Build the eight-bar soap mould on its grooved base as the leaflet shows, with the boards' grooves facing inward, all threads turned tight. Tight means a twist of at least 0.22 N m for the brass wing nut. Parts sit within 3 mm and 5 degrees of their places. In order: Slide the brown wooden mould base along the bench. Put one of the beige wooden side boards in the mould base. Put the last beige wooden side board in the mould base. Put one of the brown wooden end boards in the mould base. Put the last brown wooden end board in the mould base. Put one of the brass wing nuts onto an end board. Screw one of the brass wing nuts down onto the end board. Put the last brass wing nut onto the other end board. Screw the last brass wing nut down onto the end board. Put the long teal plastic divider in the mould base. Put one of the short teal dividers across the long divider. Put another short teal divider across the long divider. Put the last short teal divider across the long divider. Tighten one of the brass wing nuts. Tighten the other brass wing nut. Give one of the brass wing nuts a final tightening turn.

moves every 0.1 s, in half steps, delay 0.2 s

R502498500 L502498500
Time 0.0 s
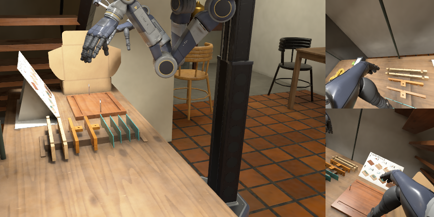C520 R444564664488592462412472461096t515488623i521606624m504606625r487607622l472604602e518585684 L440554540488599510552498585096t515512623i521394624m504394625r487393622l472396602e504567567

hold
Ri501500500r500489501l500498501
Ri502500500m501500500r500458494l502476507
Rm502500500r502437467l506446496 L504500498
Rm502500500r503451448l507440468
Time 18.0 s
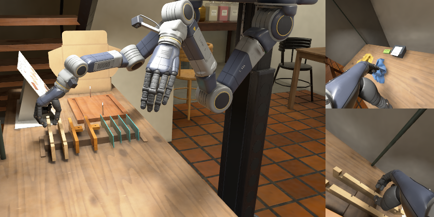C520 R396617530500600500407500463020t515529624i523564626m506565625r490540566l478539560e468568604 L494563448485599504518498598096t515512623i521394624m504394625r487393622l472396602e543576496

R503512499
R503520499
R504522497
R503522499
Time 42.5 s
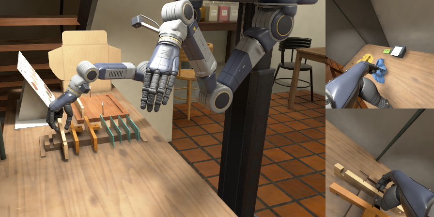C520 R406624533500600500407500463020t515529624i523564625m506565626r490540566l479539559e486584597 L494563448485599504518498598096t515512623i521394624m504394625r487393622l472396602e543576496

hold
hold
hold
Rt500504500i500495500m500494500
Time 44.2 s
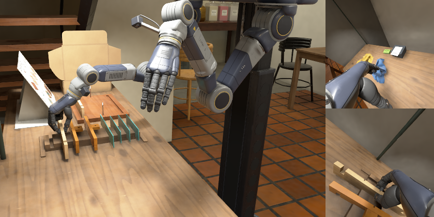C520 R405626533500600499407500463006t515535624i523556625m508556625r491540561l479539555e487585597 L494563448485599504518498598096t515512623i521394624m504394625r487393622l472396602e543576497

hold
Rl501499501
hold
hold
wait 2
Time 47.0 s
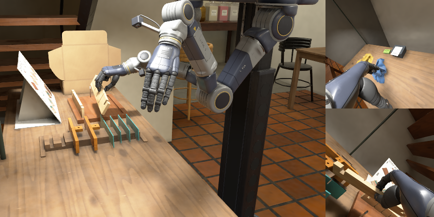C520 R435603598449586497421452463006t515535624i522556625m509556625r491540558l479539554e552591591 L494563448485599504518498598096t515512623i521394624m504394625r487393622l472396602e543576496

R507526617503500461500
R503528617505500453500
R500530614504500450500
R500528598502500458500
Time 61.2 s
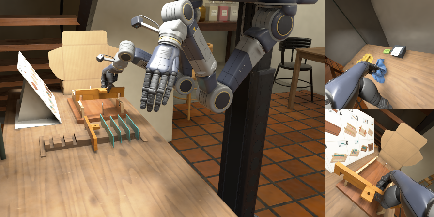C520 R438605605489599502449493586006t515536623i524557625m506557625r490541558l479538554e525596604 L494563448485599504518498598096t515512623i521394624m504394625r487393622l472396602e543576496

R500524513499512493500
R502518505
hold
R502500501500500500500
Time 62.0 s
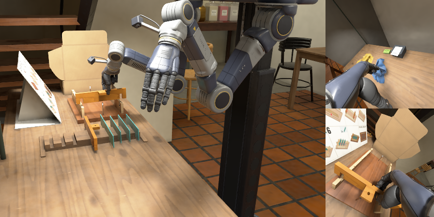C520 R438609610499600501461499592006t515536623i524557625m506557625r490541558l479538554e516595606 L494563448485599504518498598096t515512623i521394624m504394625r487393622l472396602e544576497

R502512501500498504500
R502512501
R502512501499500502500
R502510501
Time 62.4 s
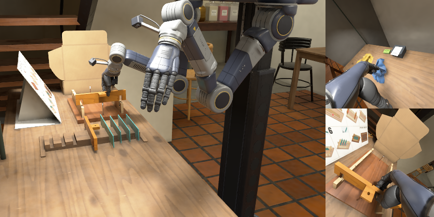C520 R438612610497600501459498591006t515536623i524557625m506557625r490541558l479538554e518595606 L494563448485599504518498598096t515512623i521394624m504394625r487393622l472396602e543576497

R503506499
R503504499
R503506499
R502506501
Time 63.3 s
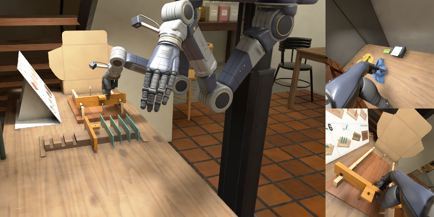C520 R437615610496600500459498591006t515536623i524557625m506557625r490541558l479538554e520595605 L494563448485599504518498598096t515512623i521394624m504394625r487393622l472396602e543576496

R502514501
R502514501
R502510501
R502506501
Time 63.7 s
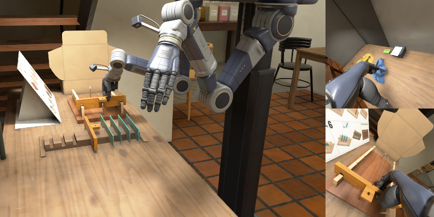C520 R438618610496600500459498591006t515536623i524557625m506557625r490541558l479538554e522595605 L494563448485599504518498598096t515512623i521394624m504394625r487393622l472396602e543576496

R503504499
hold
R502500501
R503498504
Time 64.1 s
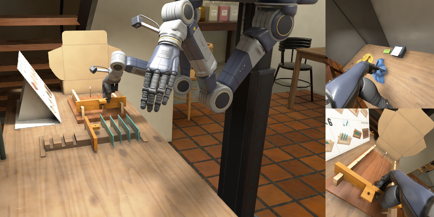C520 R438620610496600500459498591006t515536623i524557625m506557625r490541558l479538554e523595604 L494563448485599504518498598096t515512623i521394624m504394625r487393622l472396602e543576496

R503498504
hold
hold
R501500498
R502500496
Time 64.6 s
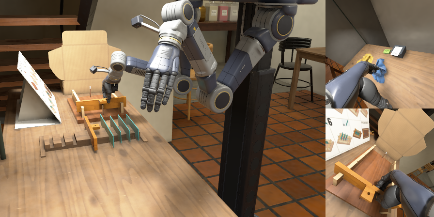C520 R438620610496600500459498591006t515536623i524557625m506557625r490541558l479538554e523595604 L494563448485599504518498598096t515512623i521394624m504394625r487393622l472396602e543576496

R503498495
hold
R503498499
R501500503
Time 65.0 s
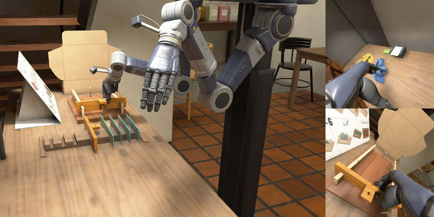C520 R438620610496600500460498591006t515536623i524557625m506557625r490541558l479538554e523595604 L494563448485599504518498598096t515512623i521394624m504394625r487393622l472396602e543576497

R502500505
R503502504
R502502501
hold
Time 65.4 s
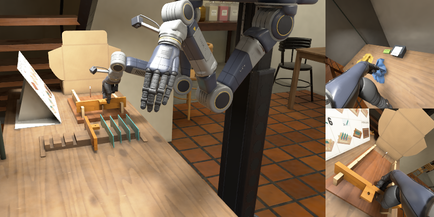C520 R438620610496600500459498591006t515536623i524557625m506557625r490541558l479538554e523595604 L494563448485599504518498598096t515512623i521394624m504394625r487393622l472396602e543576497

hold
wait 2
R503508499
R503516499
R503516499
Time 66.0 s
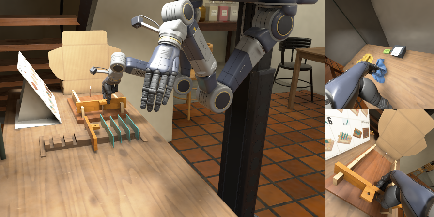C520 R438621610496600500459498591006t515536623i524557625m506557625r490541558l479538554e523596604 L494563448485599504518498598096t515512623i521394624m504394625r487393622l472396602e543576496

R503514499
R503512499
R504508500
R504504500
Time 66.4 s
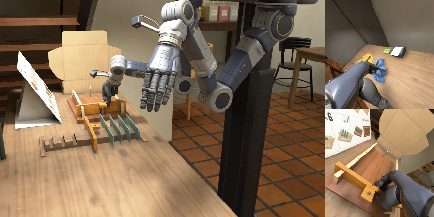C520 R438624610496600500459498591006t515536623i524557625m506557625r490541558l479538554e524596604 L494563448485599504518498598096t515512623i521394624m504394625r487393622l472396602e543576497

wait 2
R502502501t502515495i498492497m500493497l500499500
Rt500499500i500499500m500499500l500500501
Rt500499500i500502500m500501500l500501500
Rt500498500i500503500m500503500l501501500
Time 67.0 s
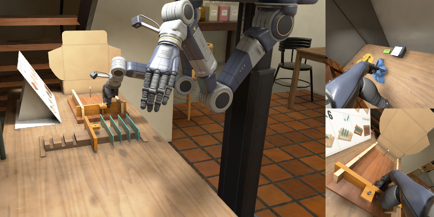C520 R438626610496600500459498591006t515536624i524557625m506557625r490541558l479538554e525596604 L494563448485599504518498598096t515512623i521394624m504394625r487393622l472396602e543576497

Rt500497500i500504500m500504500l501500500
Rt500496500i500505500m500505500r500500502l500500502
Rr500499504l500500503
hold
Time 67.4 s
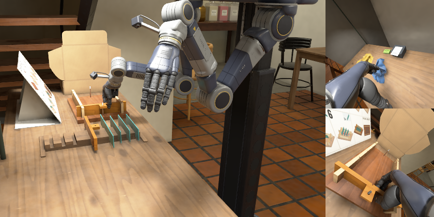C520 R438626610496600500459498591013t515533624i524561625m506560625r490541557l479539554e525596604 L494563448485599504518498598096t515512623i521394624m504394625r487393622l472396602e543576496

R502488501r500501504l501501503
R502472501r500501504l501500502
R503454499r500500504
R503436499t500499501r500500502l500500501
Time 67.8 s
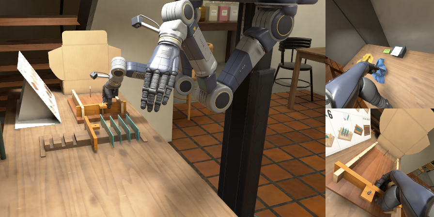C520 R438625610496600500459498591019t515530624i524564625m506564625r490540562l478539557e525596604 L494563448485599504518498598096t515512623i521394624m504394625r487393622l472396602e543576496

R500434500r500500501
R500444500r500500501
R502462501
hold
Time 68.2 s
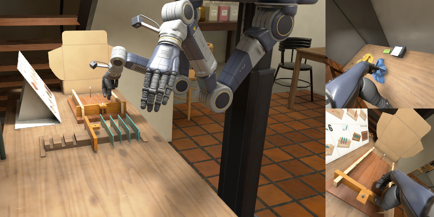C520 R438613610496600500459498591020t515529625i524564625m506564625r490541565l479539559e520595605 L494563448485599504518498598096t515512623i521394624m504394625r487393622l472396602e543576496

R502496501
hold
hold
hold
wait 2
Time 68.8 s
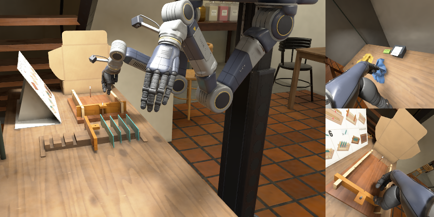C520 R438608610496600500459498591021t515529625i524564625m506564625r490541566l479539559e517595605 L494563448485599504518498598096t515512623i521394624m504394625r487393622l472396602e543576496

hold
B500497502
B500490506
B500479512
R497502505 B500468518
B501458523
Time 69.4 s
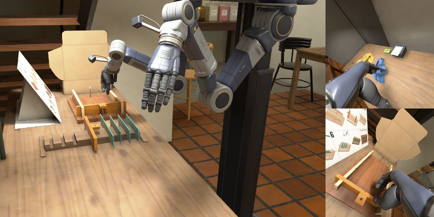C520 R436608610496600501458498591021t515529625i524564625m506564625r490541566l479539559e516595606 L494564448485599505516498599096t515512623i521394624m504394625r487393622l472396602e543576498

B501450528
B502444531
B502441533
B502440534
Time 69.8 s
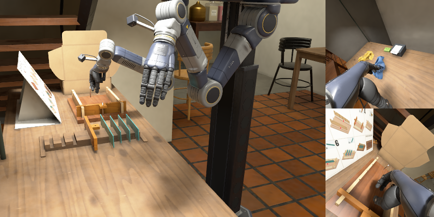C520 R421608615496600500452498587021t515529625i524564625m506564625r490541566l479539559e502595616 L491563459485599503509498600096t515512623i521394624m504394625r487393622l472396602e537576509

B502441534
B502444532
B501449529
B500456525
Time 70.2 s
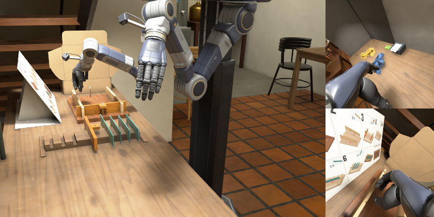C520 R400609619496600499443498582021t515529625i524564625m506564625r490541566l479539559e481595628 L486563471485599501499498600096t515512623i521394624m504394625r487393622l472396602e527576526

B500465520
B500475514
B500486507
hold
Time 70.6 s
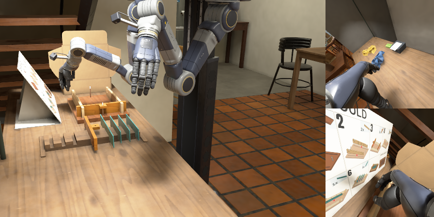C520 R385609621496600499437498578021t515529625i524564625m506564625r490541566l479539559e465595636 L482563479485599500491499600096t515512623i521394624m504394625r487393622l472396602e518576537

hold
hold
hold
hold
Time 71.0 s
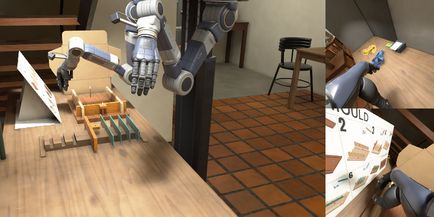C520 R384608620496600499437498577021t515529625i524564625m506564625r490541566l479539559e462595637 L482564479484599500491498600096t515512623i521394624m504394625r487393622l472396602e516576539

hold
hold
hold
hold
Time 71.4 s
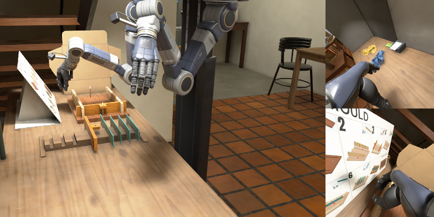C520 R384609621496600499437498577021t515529625i524564625m506564625r490541566l479539559e462595637 L481563480485599500491498600096t515512623i521394624m504394625r487393622l472396602e516576539

Re493498507
Re488498516
Re485496522
Re484496523
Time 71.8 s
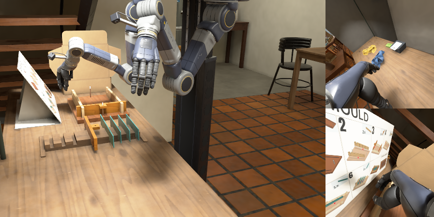C520 R384608621496600499437498577021t515529625i524564625m506564625r490541566l479539559e461595638 L481563480484599500491498600096t515512623i521394624m504394625r487393622l472396602e516576539

Re482494524
Re478494529
Re475492532
Re473488535
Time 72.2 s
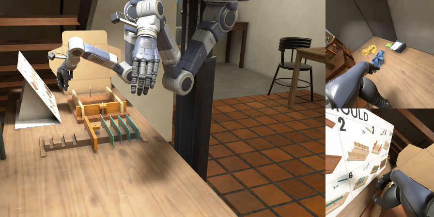C520 R384608621496600499437498577021t515529625i524564625m506564625r490541566l479539559e458594643 L481563480484599500491498600096t515512623i521394624m504394625r487393622l472396602e516576540

Re468484539
Re464482540
Re461478543
Re457472545
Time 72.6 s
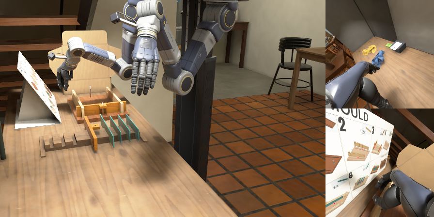C520 R384609621496600499437498577021t515529625i524564625m506564625r490541566l479539559e453592651 L481563480484599500491498600096t515512623i521394624m504394625r487393622l472396602e516576540

Re454468545
Re454464542
Re453460541
Re453456538
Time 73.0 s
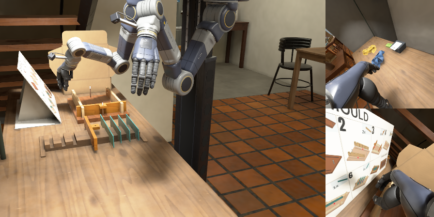C520 R384609621496600499437498577021t515529625i524564625m506564625r490541566l479539559e445586660 L481563480484599500491498600096t515512623i521394624m504394625r487393622l472396602e516576539

Re451452534
Re451448531
Re453446527
Re454444522
